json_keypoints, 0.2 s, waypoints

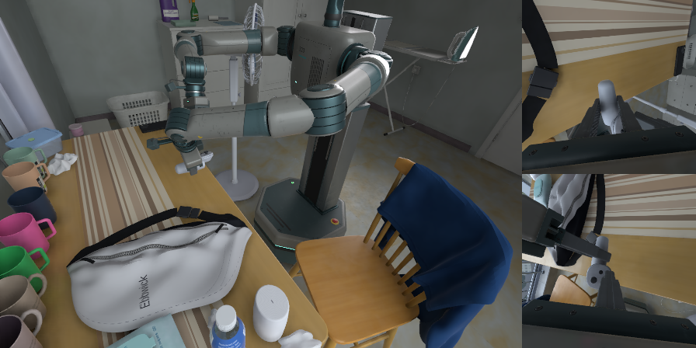R 635 32 140, 19 39 -90, 2 -92 -39, 0. L 680 80 102, -17 -48 -86, -1 -87 49, 37. Camera 885 787 633, -45 -64 -62, -84 54 6
{"right": {"points": [611.4, -14.3, 248.5, 634.5, 41.6, 144.4, 634.9, 23.2, 136.5]}, "left": {"points": [700.7, 138.0, 205.2, 679.8, 55.3, 116.1, 680.4, 104.8, 88.2]}}

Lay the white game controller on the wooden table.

{"right": {"points": [611.3, -17.5, 250.8, 634.3, 38.7, 146.8, 634.7, 19.9, 138.7]}, "left": {"points": [700.8, 138.3, 205.3, 679.8, 60.0, 113.8, 680.3, 100.8, 90.8]}}
